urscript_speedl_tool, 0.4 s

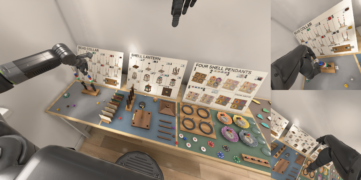R 116 78 348, 0 100 0, 25 0 97, 96, tips 15 -12 123, 21 106 124, 4 106 125, -13 107 122, -28 104 102. L -327 435 523, 0 100 -1, 17 -1 -99, 5, tips 18 -32 106, 18 -60 108, 6 -45 65, -10 -42 57, -21 -41 52. Base. Head 15 49. Camera 657, 0 76 65, 100 0 0

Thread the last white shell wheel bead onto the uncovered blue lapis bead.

speedl(in_tool([0.000, 0.000, 0.000, 0.00, 0.00, 0.00]), a=5) # right
rq_move(0) # right
set_thumb([0.000, 0.000, 0.000]) # right
set_index([0.000, 0.000, 0.000]) # right
set_middle([0.000, 0.000, 0.000]) # right
set_ring([0.000, 0.000, 0.000]) # right
set_little([0.000, 0.000, 0.000]) # right
speedl(in_tool([0.000, 0.000, 0.022, 0.00, 0.00, 0.00]), a=5) # left
rq_move(240) # left
set_thumb([0.002, 0.008, 0.004]) # left
set_index([-0.001, -0.010, 0.005]) # left
set_middle([0.000, 0.000, 0.000]) # left
set_ring([0.000, 0.000, 0.000]) # left
set_little([0.000, 0.000, 0.000]) # left
set_base([0.000, 0.000, 0.000])
set_head([0.00, 0.00])
